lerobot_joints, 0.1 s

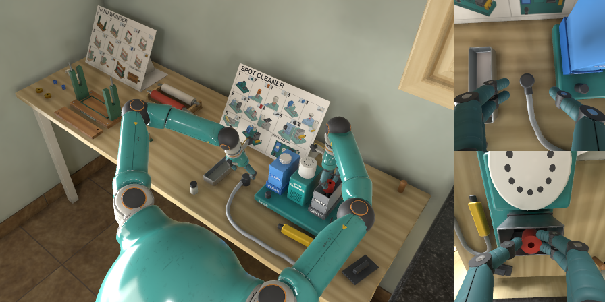R joints 116 35 -70 53 -90 100 -137, 629 -84 152, 1 -4 -100, 100 2 1, 23, tips 0 -19 145, 12 19 146, -12 23 146. L joints 115 75 -93 116 -102 65 -25, 544 205 87, 38 -2 -93, -10 -99 -1, 64, tips 0 41 145, 12 -40 146, -12 -40 147. Torso joints 414. Base. Camera -340 -430 1219, 56 46 -69, 63 -78 0
{"right_j1.pos": 115.7, "right_j2.pos": 34.7, "right_j3.pos": -70.1, "right_j4.pos": 53.5, "right_j5.pos": -89.7, "right_j6.pos": 99.7, "right_j7.pos": -137.1, "right_grip.pos": 18, "right_thumb_x.pos": 0.0, "right_thumb_y.pos": -19.4, "right_thumb_z.pos": 144.8, "right_index_x.pos": 11.5, "right_index_y.pos": 19.0, "right_index_z.pos": 145.9, "right_middle_x.pos": -11.5, "right_middle_y.pos": 22.9, "right_middle_z.pos": 146.1, "left_j1.pos": 115.2, "left_j2.pos": 75.1, "left_j3.pos": -92.8, "left_j4.pos": 115.9, "left_j5.pos": -102.2, "left_j6.pos": 65.0, "left_j7.pos": -25.1, "left_grip.pos": 51, "left_thumb_x.pos": 0.0, "left_thumb_y.pos": 41.2, "left_thumb_z.pos": 145.2, "left_index_x.pos": 11.5, "left_index_y.pos": -40.1, "left_index_z.pos": 146.5, "left_middle_x.pos": -11.5, "left_middle_y.pos": -40.2, "left_middle_z.pos": 146.6, "t1.pos": 414.0, "forward.pos": 0.0, "left.pos": 0.0, "turn_left.pos": 0.0}

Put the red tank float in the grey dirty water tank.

{"right_j1.pos": 115.1, "right_j2.pos": 34.8, "right_j3.pos": -70.3, "right_j4.pos": 53.9, "right_j5.pos": -89.9, "right_j6.pos": 99.1, "right_j7.pos": -136.8, "right_grip.pos": 7, "right_thumb_x.pos": 0.0, "right_thumb_y.pos": -10.0, "right_thumb_z.pos": 141.6, "right_index_x.pos": 11.5, "right_index_y.pos": 12.1, "right_index_z.pos": 143.4, "right_middle_x.pos": -11.5, "right_middle_y.pos": 14.0, "right_middle_z.pos": 143.4, "left_j1.pos": 115.2, "left_j2.pos": 75.1, "left_j3.pos": -92.8, "left_j4.pos": 115.9, "left_j5.pos": -102.2, "left_j6.pos": 65.0, "left_j7.pos": -25.1, "left_grip.pos": 51, "left_thumb_x.pos": 0.0, "left_thumb_y.pos": 41.1, "left_thumb_z.pos": 145.3, "left_index_x.pos": 11.5, "left_index_y.pos": -40.4, "left_index_z.pos": 146.5, "left_middle_x.pos": -11.5, "left_middle_y.pos": -40.5, "left_middle_z.pos": 146.6, "t1.pos": 414.0, "forward.pos": 0.0, "left.pos": 0.1, "turn_left.pos": 0.0}
